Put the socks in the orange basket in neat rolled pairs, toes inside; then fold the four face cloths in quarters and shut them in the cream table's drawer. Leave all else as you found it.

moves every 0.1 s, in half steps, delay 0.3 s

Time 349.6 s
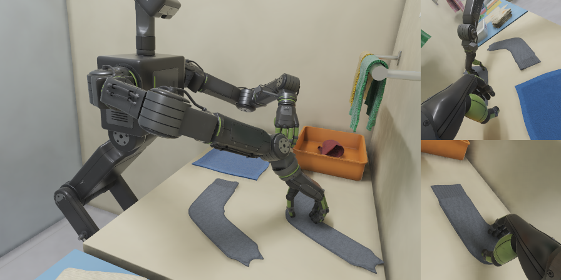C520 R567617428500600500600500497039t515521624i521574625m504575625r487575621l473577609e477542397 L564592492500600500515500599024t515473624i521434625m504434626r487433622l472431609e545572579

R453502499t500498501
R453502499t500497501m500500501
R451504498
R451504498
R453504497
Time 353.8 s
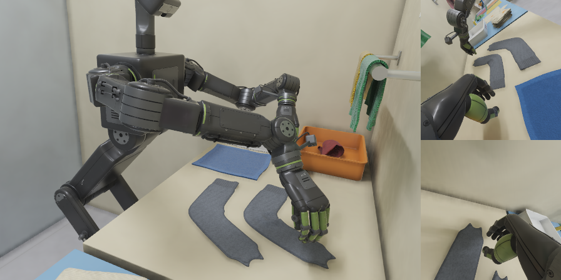C520 R559603391500600500555500417024t515527624i521566626m504566625r487567622l472569609e471538393 L564592492500600500515500599024t515473624i521434625m504434626r487433622l472431609e544571579

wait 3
R498496502
hold
hold
R500498502
hold
L498498500
R500500502 L496500491500502500500
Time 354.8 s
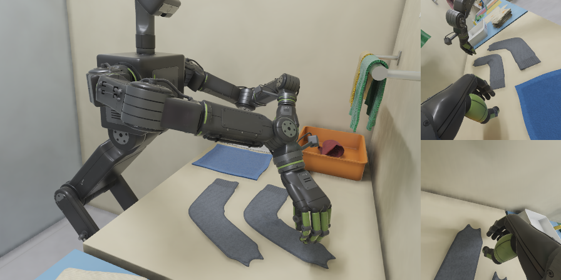C520 R559603390500600500555500416024t515527624i521566626m504566625r487567622l472569609e471538393 L564592492500600500515500599024t515473624i521434625m504434626r487433622l472431609e544571579

R505500503500496498500 L494504479500506500500
R513504504500492498500 L492510461500512500500
R517508503500492500500 L490516449500518500500
R519510504500490500500 L489522443500520500500
R517512505500490500500 L487526445500520498500
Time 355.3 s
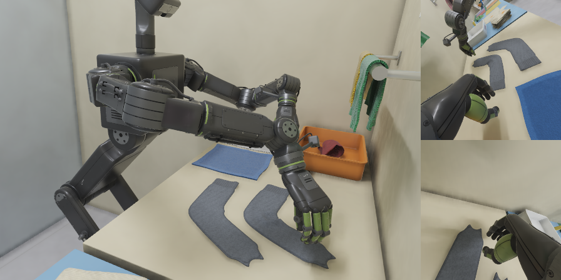C520 R560603391500600500556500417024t515527624i521566626m504566625r487567622l472569609e472538393 L564592490500600500517500599024t515473624i521434625m504434626r487433622l472431609e545571577

R515514505500490500500 L488530451500520498500
R513514505500490500500 L489532455498520500500
R513514504500490500500 L490536459498520500500
R511516504500490498500 L491538463500518500500
R509518502 L492540469500516498500
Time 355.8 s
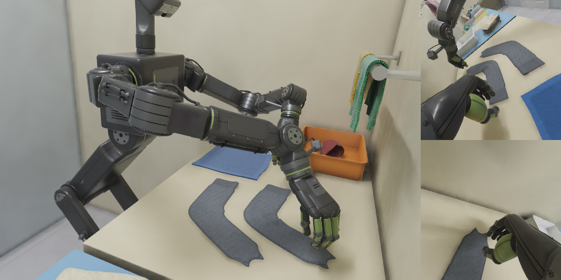C520 R566607392500600500564500423024t515527624i521566626m504566625r487567622l472569609e475541396 L561600474500600501536499593024t515473624i521434625m504434626r487433622l472431609e546574560

R507518503 L493542473500514498500
R505514503 L494536483498510500500
R501510504 L496524491498506500500
L497510496500504500500
R498498502
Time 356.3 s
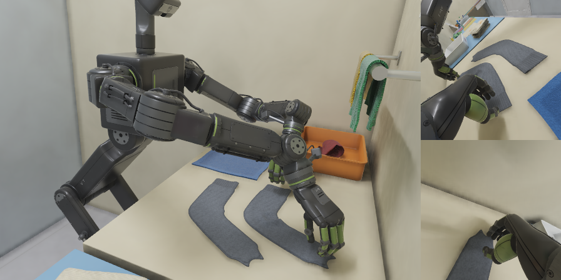C520 R568612392500600500568500426024t515527624i521566626m504566625r487567622l472569609e477543397 L559610465500600501549499587024t515473624i521434625m504434626r487433622l472431609e544576551

L498498502
hold
hold
hold
L501498504
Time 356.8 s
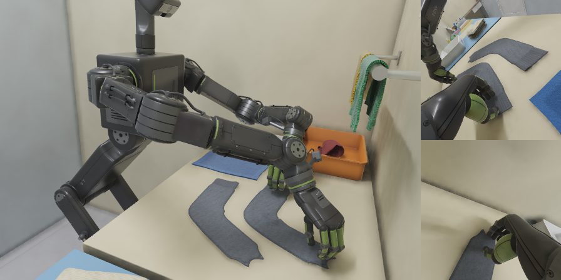C520 R569614392501600500568500426024t515527624i521566626m504566625r487567622l472569609e477544397 L559614464500600500552500585024t515473624i521434625m504434626r487433622l472431609e543577549

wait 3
R498502502 L498502502
R498506502 L498506502
R498510502 L498510502
R498510502 L498510502
R498510502 L498510502
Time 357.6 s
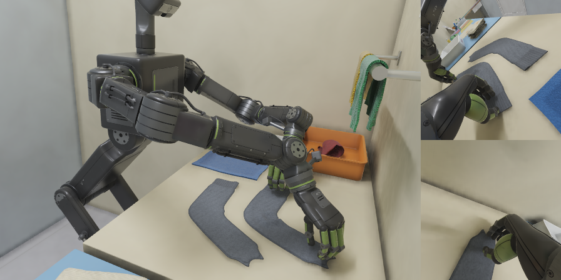C520 R569614392501600500568500426024t515527624i521566626m504566625r487567622l472569609e477544397 L559614464500600500552500585024t515473624i521434625m504434626r487433622l472431609e543577549

R498506502 L498508502
R498502502
hold
Lm500499500
Ri500500499
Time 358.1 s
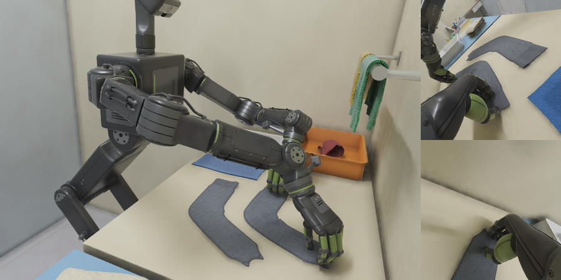C520 R569617392501600500568500426024t515527624i521566626m504566625r487567622l472569609e478546398 L559617464500600500552500585024t515473624i521434625m504434625r487433622l472431609e542578549

Rt500504500i500494499m500496500r500495500l500494500 Lt500495500i500505500m500505500r500505500l500505500
Ri500495500
Rt500504500m500496500r500495500l500494500 Lt500495500i500505500m500505500r500505500l501505500
Rt500503500i500496500m500495500r500495500l500494500 Lt500495500i500505500m500505500r500505500l501505500
Rt500503500i500495500r500495500l500494500 Li500505500m500505500r500505500l500505500
Rt500504500i500495500m500495500r500494500l501494500 Lt500495500i500505500m500505500r500505500l500505500
Rt500504500i500495500m500495500r500494500l501494500 Lt500495500i500506500m500505500r500505500l500505500
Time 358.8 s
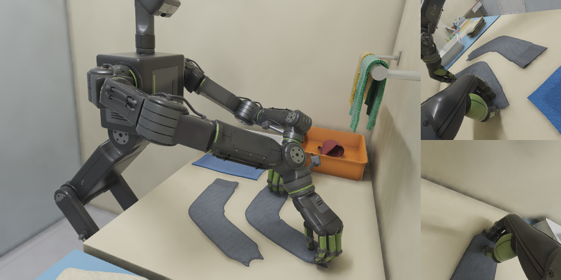C520 R569617392501600500568500426016t515531624i521562625m504562625r487562622l472563609e478546398 L559617464500600500552500585015t515468624i521438625m504439625r487438622l472436609e542578549

Rt500504500i500495500m500495500r500494500l500494500 Lt500495500i500506500m500505500r500505500l500505500
Rt500504500i500494500m500495500r500494500l500494500 Lt500495500i500506500m500505500r500505500l500505500
Rt500504500i500494499m500495500r500494500 Lt500494500i500507499m500506500r500505500l500505500
Rt500505500i500494498m500495500 Lt500492499m500506499r500505500l500505500
Rt500506500m500495500 Lt501489497i499507498m500503498r500504500
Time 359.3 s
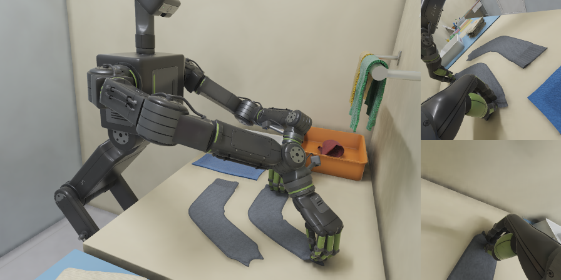C520 R569617392501600500568500426003t515536624i521554626m504554625r487552622l472552610e478546398 L559617464500600500552500585001t515462625i521447626m504447626r487447622l472445609e542578549

Rt500503499i500498499m500499499 Lt502481494i499510497m500505497
Rt501510497i499494498m500498499 Lt502476491i498513495m501507496
Rt501517494i499490497m501496498
Rt502521493i498488496m501494498
hold
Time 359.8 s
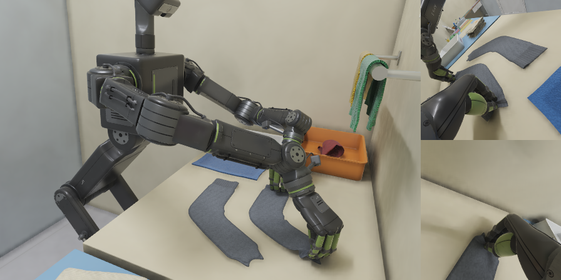C520 R569617392501600500568500426000t515537625i521551625m504549625r487547622l472549610e478546398 L559617464500600500552500585000t515462626i522449626m504449626r487453622l472451609e542578549

hold
Rt503520492i500488495
hold
hold
Rt502521492m500493497
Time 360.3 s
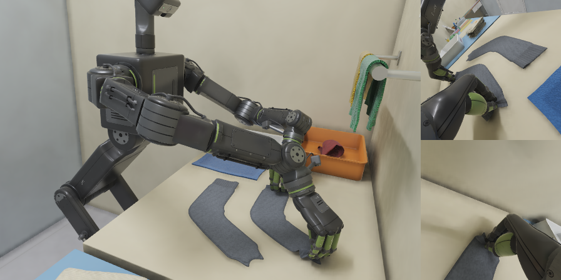C520 R569617392501600500568500426000t514539625i520550625m504549626r487547622l472549610e478546398 L559617464500600500552500585000t514462626i521448626m505449626r487453622l472451609e542578549

hold
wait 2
R498498500 L498496502
R496490503500502502500 L498488500500498500500
R495476503500504500500 L498472500500496500500
R493460506500506500500 L494458501500496500500
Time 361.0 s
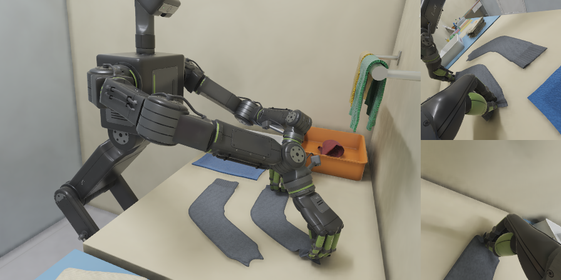C520 R569617392501600500568500426000t514541624i522546624m503548626r487547622l472549610e478546398 L559617464500600500552500585000t514462626i521448626m505449626r487453622l472451609e542578549

R489448508500508500500m502493496 L493446504500494498500
R488440513500508500500 L489440508500494498500
R486438513500508500500 L487436515498494500500
R485438515500510500500t503517493e494464499 L484436522498494500500
R482438520500510500500 L481440528500492500500e514482528
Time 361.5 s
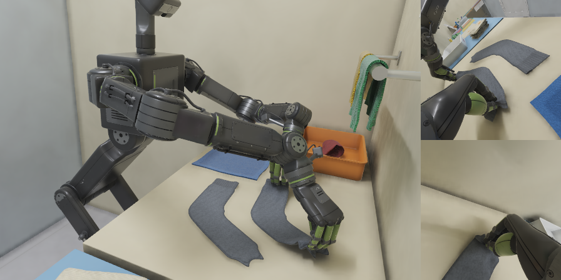C520 R567608393500600500564500423000t513542624i522547624m503549627r487547622l472549610e476540396 L558607464501600501549499587000t514462626i521448626m505449626r487453622l472451609e544575551

R476442525500510502500 L477446535502492502500
R477450527500508502500 L475454540500494500500
R477462529500508500500 L475466540500496500500
R476470533500506500500 L476474544
R475476538 L477478546
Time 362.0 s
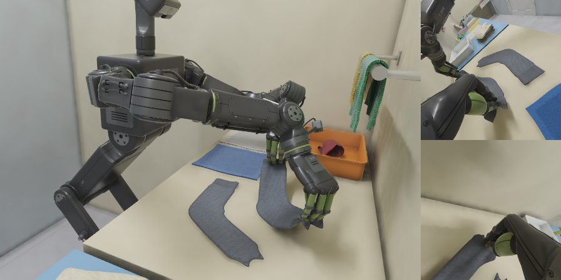C520 R563593398500600500557500418000t514542624i522547625m504549627r487547622l472549610e474532396 L553592471500600500543500590000t514462626i521448626m505449626r487453622l472451609e547571559

R474480544500502500500 L476482552
R473482550 L475484556500498500500
R473484557500502502500 L475486560
R473486558500502502500 L476488562
R476490554500502500500 L477492558
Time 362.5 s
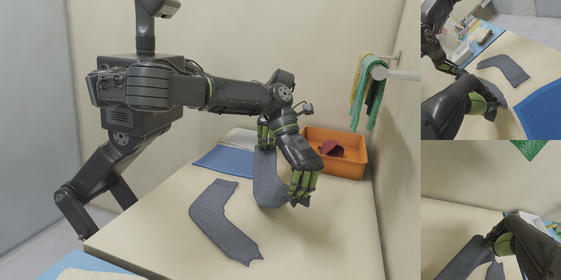C520 R556586407501600500553500416000t514542624i522547625m504549627r487547622l472549610e472528395 L547586483500600500541500591000t514462626i521448626m505449626r487453622l472451609e547571570

R479494547500502500500 L482494551
R484498534 L487496535
R490498520 L490498522
R494498509
hold
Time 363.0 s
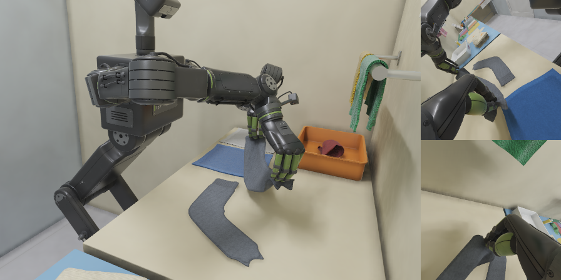C520 R551584420501600500552499415000t514542624i522547625m504549627r487547622l472549610e474526397 L542584496501600500541500591000t514462626i521448626m505449626r487453622l472451609e544571582

hold
L498498500
L498498500500498500500
hold
hold
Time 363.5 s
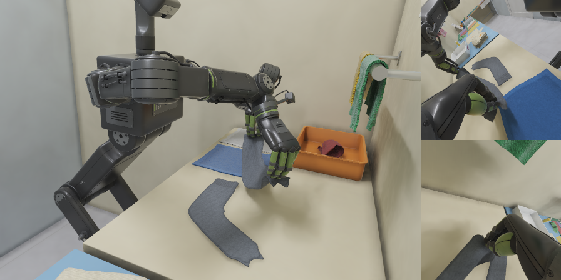C520 R549584423500600500552500415000t514542624i522547625m504549627r487547622l472549610e474526397 L541584499500600500541500591000t514462626i521448626m505449626r487453622l472451609e543571584

hold
B499496500
B496486500
B491473500
B487461499
B485452499
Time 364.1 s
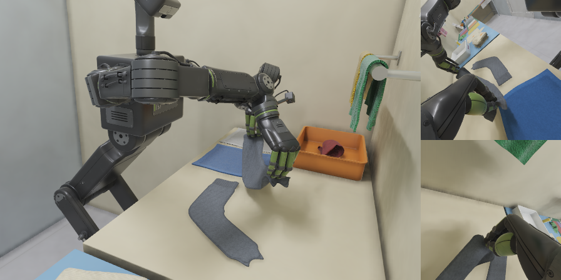C520 R549584422500600500552500415000t514542624i522547625m504549627r487547622l472549610e473526396 L541584499500600500540500592000t514462626i521448626m505449626r487453622l472451609e542571582

B483444499
B482441499
B481439499
B481442499
B483446499
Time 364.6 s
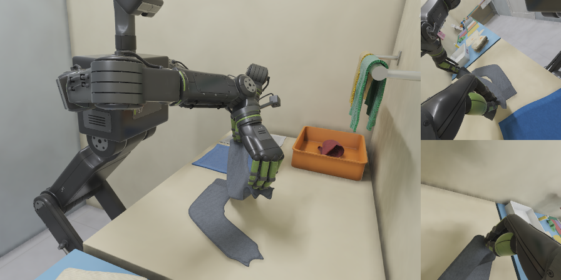C520 R532584402500600500552500414000t514542624i522547625m504549627r487547622l472549610e454526375 L524584479500600500540500591000t514462626i521448626m505449626r487453622l472451609e524571561

B485453499
B488463499
B492475499
B496487500
hold
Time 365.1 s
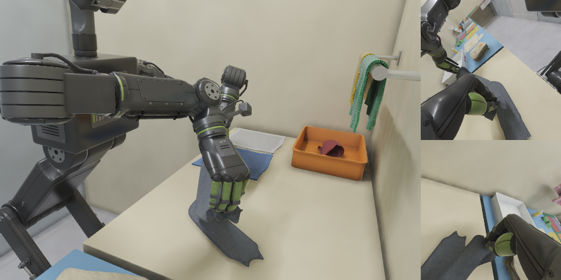C520 R513584380500600500552500414000t514542624i522547625m504549627r487547622l472549610e438526356 L505583457500600500541500591000t514462626i521448626m505449626r487453622l472451609e508571543

hold
hold
hold
hold
hold
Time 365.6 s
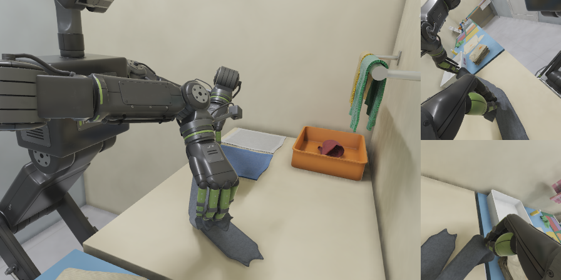C520 R509584376500600500552500414000t514542624i522547625m504549627r487547622l472549610e433526351 L501584452500600500541500591000t514462626i521448626m505449626r487453622l472451609e503571537

hold
hold
hold
E491506
E472518
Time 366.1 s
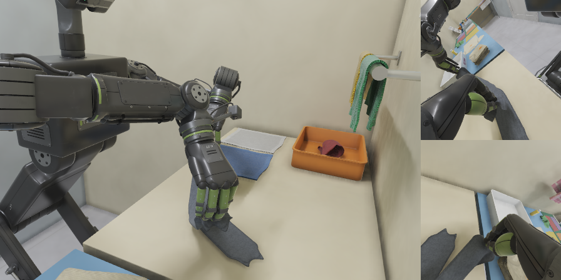C520 R508584375500600500551500414000t514542624i522547625m504549627r487547622l472549610e433526351 L500584452500600500541500591000t514462626i521448626m505449626r487453622l472451609e503571537

E454531
E451533
hold
hold
hold
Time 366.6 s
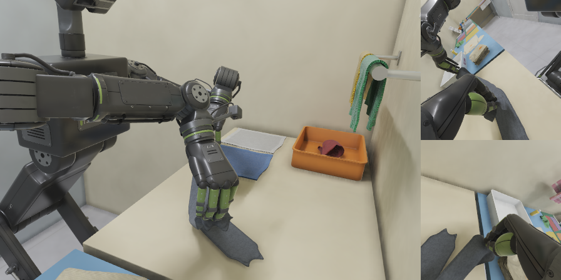C520 R508584375500600500551500414000t514542624i522547625m504549627r487547622l472549610e433526351 L501584452500600500541500591000t514462626i521448626m505449626r487453622l472451609e503571537

hold
hold
hold
hold
R496494506 L496496506
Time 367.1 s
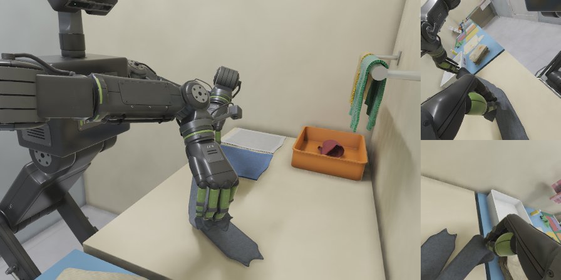C520 R508584375500600500551500414000t514542624i522547625m504549627r487547622l472549610e433526351 L501584452500600500541500591000t514462626i521448626m505449626r487453622l472451609e503571537

R496492511 L494492511
R494488520 L492488521
R493486529 L491488530
R493490538 L491492539
R493496544 L491496543
R494510546 L491508545
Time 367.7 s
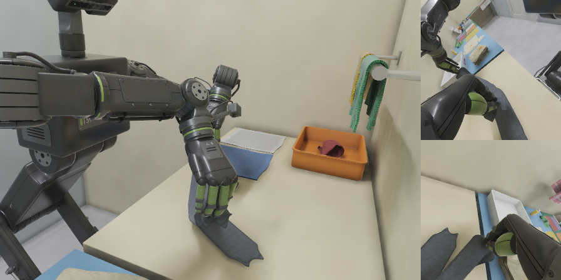C520 R508582378500600500552500414000t514542624i522547625m504549627r487547622l472549610e434524352 L500582455500600500541500591000t514462626i521448626m505449626r487453622l472451609e503570541

R494522542 L494522542
R504532529500498500500 L504530529
R517534514 L515532515
R526536504 L526536504
R530536500500500500500 L530538500
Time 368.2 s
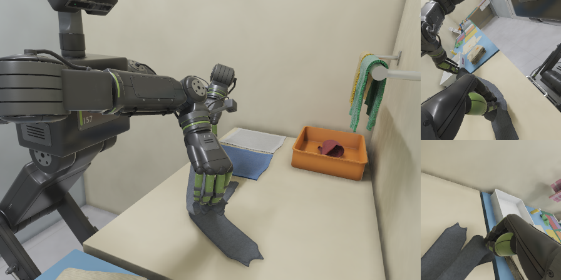C520 R506584389500600500551500414000t514542624i522547625m504549627r487547622l472549610e439525355 L498584465500600500541500591000t514462626i521448626m505449626r487453622l472451609e498570551

R532538499 L533536501
R531536502 L531536502
R529534502 L529536502
R528534503 L527536501
R525538502 L525536502
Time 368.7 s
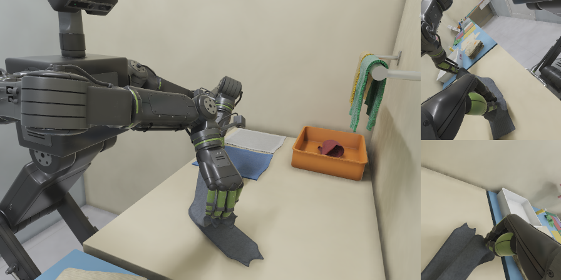C520 R515595391500600500552500415000t514542624i522547625m504549627r487547622l472549610e446532361 L506595468500600500541500591000t514462626i521448626m505449626r487453622l472451609e495574553

R522538499 L522538501500498500500
R517536499 L518534501
R513530499 L513528501
R507520501 L506520499
R503510501 L502512499
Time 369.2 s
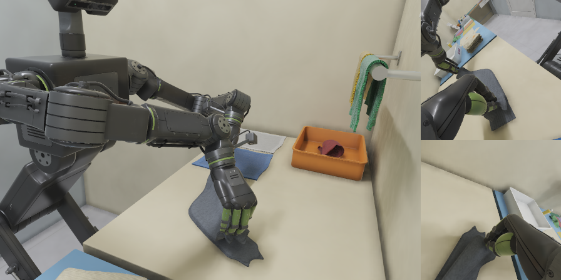C520 R522606392500600500552500415000t514542624i522547625m504549627r487547622l472549610e451538365 L514606468500600500540500592000t514462626i521448626m505449626r487453622l472451609e493577553

R499504498
hold
R497498499
hold
hold
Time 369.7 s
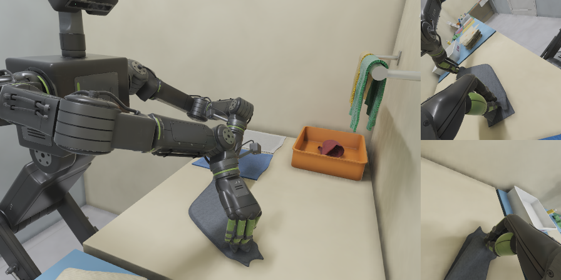C520 R524610392500600500552500415000t514542624i522547625m504549627r487547622l472549610e452540366 L515610469500600500540500592000t514462626i521448626m505449626r487453622l472451609e493578552

hold
L497498497
R497498497
L497498497
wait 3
R500504500 L499504498
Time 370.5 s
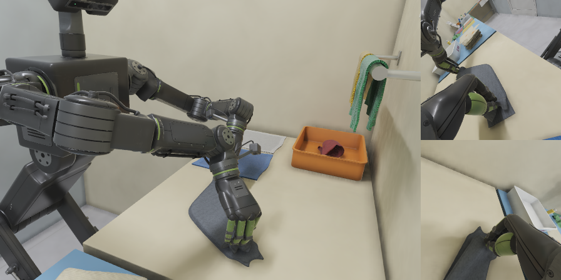C520 R524610392500600500552500415000t514542624i522547625m504549627r487547622l472549610e452540366 L515610468500600500540500592000t514462626i521448626m505449626r487453622l472451609e493578552

R500510500 L502510499
R502516499 L502516499
R502518499 L503518501
R503518501 L501518502
R503514501 L500514500
R500508500 L499506498
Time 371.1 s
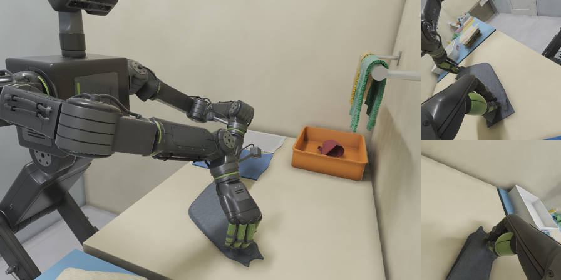C520 R524613392500600500552500415000t514542624i522547625m504549627r487547622l472549610e452541367 L516613468500600500540500592000t514462626i521448626m505449626r487453622l472451609e493579552

hold
hold
hold
R500500496t503514495i498494498m501496497r500502500l499502500 L499500503t503480492i500510496m500504497r500498500l500498500
R501500493t502500499i499504501m500506499r499511501l498509501 L500500504t502494497i501496501m499494499r499489501l498491501
R501500493t501485500i500520502m500515500r499523502l499520501 L502500505t501510498i500485500m499484500r499479500l499480501
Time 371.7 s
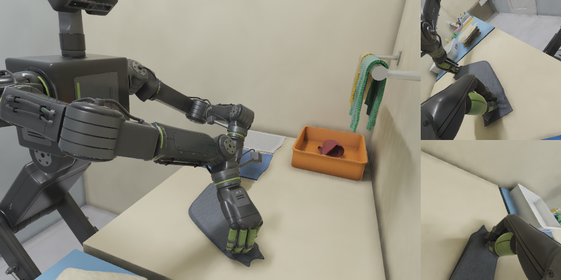C520 R525616392500600500552500415000t514542624i522547625m504549627r487547622l472549610e453543368 L516616468500600500540500592000t514462626i521448626m505449626r487453622l472451609e492580552

R499500494t501480501i500519501m500517500r500517500l501521500 L502500505t501515499i499480500m500481500r500479500l501479500
R499498494t501482500i499520499m500513499r502508499 L500498504t500517500i499481498m500486500r501487499l502487499
R501498493t500487500i498515498m500512499r501506498l501506499 L498498505t500509500i500486497m500492500l501494499
R501498493t500492500i498512499m500507500 L500498504t500503500i500491498m500497500
R502498495t500495500i500503500m500503500 L500498504i500500501r500499500
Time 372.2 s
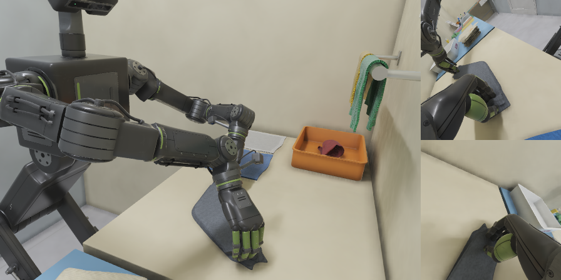C520 R526616391500600500552500415026t515526624i522566626m504566625r487567622l472572610e453543368 L517616470500600500540500592029t515475624i521431626m504431625r487430622l472429610e492580553

R501498493t500501500i501501501r500498500l500498500 L501498506i500504502m500501500
R500498496t501511499i501497500m500498500 L501498506m500501500
R499498494t500504500i500497500m500499500r500501500l500501500 L500498504
R501498493i500499500r500499500l501499500 L500498504i500502500
Rt500505499i500497500m500498500r500498500l501498500
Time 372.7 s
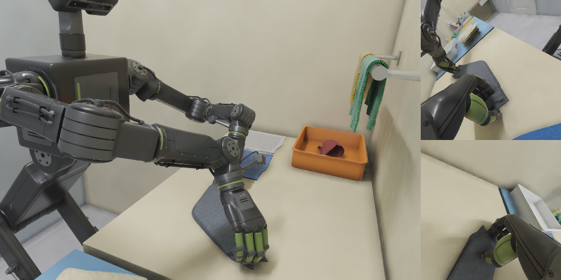C520 R527616389500600500552500415040t515520624i521576625m504572625r488570621l472572610e453543368 L518616471500600500540500592036t515478624i521427626m504428625r487428621l472427609e491580554

Rt501513497i500494499m500496499
Rt501514497i500493499m500496499r500498500l500498499
Rt499493502i500500501m500502501r500504500l500503499
Rt499488503i500503501r500504500 Li501501499
Rm500503501
